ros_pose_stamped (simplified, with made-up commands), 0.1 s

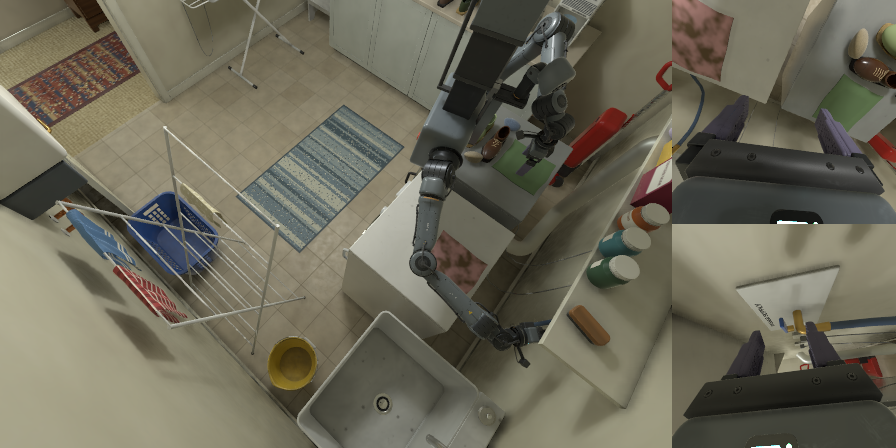R 646 -567 1099, 87 50 0, 0 0 -100, 59. L 319 -34 1241, 0 0 -100, 0 100 0, 94. Base. Camera -28 -1037 2282, -16 37 -91, 89 46 3
right_pose: {position: {x: 0.6464, y: -0.5671, z: 1.0992}, orientation: {x: -0.611, y: 0.354, z: -0.353, w: 0.614}}
right_gripper: {position: 0.0590}
left_pose: {position: {x: 0.3193, y: -0.0341, z: 1.2413}, orientation: {x: 0.000, y: 1.000, z: 0.001, w: 0.000}}
left_gripper: {position: 0.0940}
base: {forward: 0.0000, left: 0.0000, turn_left: 0.000}

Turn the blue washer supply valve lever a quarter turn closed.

right_pose: {position: {x: 0.6462, y: -0.5660, z: 1.0990}, orientation: {x: -0.611, y: 0.354, z: -0.353, w: 0.613}}
left_pose: {position: {x: 0.3190, y: -0.0346, z: 1.2412}, orientation: {x: 0.000, y: 1.000, z: 0.000, w: 0.000}}
base: {forward: -0.0002, left: 0.0000, turn_left: 0.000}
